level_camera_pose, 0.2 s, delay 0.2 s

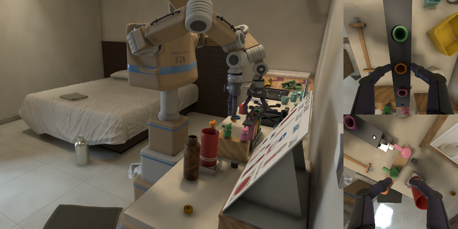R 262 334 951, 0 100 0, -5 0 -100, 38, tips 0 -27 145, 0 27 146. L 426 393 1131, 0 100 -1, 86 0 -50, 38, tips 0 28 145, 0 -26 146. Base. Camera 544, 0 33 94, 100 -1 0
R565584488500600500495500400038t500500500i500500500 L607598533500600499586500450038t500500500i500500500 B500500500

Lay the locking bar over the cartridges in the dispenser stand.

Rt500501500 L606600533500600499586500450023t500478493i500531488
